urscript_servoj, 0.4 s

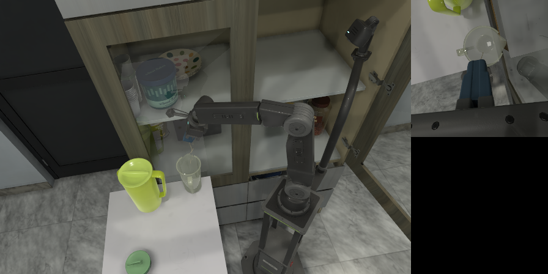R joints -17 4 101 11 52 153, 423 104 485, 33 25 -91, 62 -79 1, 0. Camera -121 599 1315, 45 -49 -75, -80 -60 -8
servoj([-0.2889, 0.0674, 1.7690, 0.1900, 0.9062, 2.6777])
rq_move(255)

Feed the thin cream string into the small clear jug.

sync()
